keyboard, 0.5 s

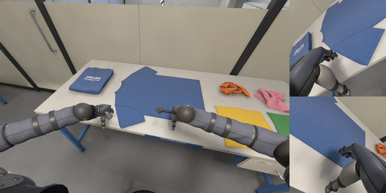R 168 571 385, 0 100 0, 21 0 98, 96, tips 15 -8 124, 21 102 125, 4 103 125, -12 104 122, -28 103 103. L -215 573 390, 0 100 0, -21 0 -98, 96, tips 15 8 124, 21 -102 125, 4 -103 125, -12 -104 122, -28 -103 103. Base. Head 12 45. Camera 1457, 0 71 71, 100 0 0

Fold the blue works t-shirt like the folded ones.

R> d66 f13 w15 x13 thumb 0 1 -1 index 0 -4 0 middle 0 -7 -1 ring 0 -9 0 little 0 -7 4 L> d28 f12 w7 x13 thumb 0 -1 -1 index 0 4 0 middle 0 7 -1 ring 0 9 0 little 0 6 4
